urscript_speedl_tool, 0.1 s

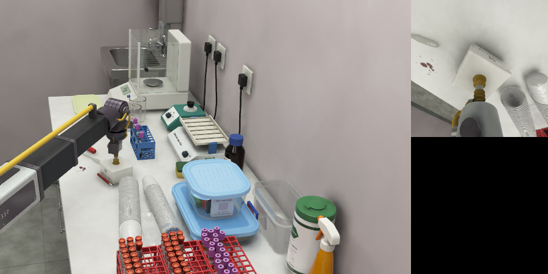R -238 860 1570, -1 100 0, 99 1 -10, 0. Camera 913, 3 43 90, 100 -7 0

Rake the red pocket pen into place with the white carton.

speedl(in_tool([-0.056, -0.010, -0.003, 0.00, 0.00, 0.81]), a=5)
rq_move(255)
